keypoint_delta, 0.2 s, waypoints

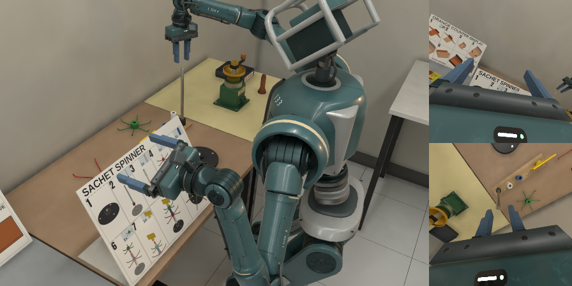R -86 705 1495, 1 100 -6, -77 -3 -64, 34. L -134 599 766, -86 7 50, 46 -29 84, 110. Base. Camera 1004, 3 58 81, 100 -5 0

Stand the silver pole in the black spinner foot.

R502509496495499514497501511 L500500500 B500500500
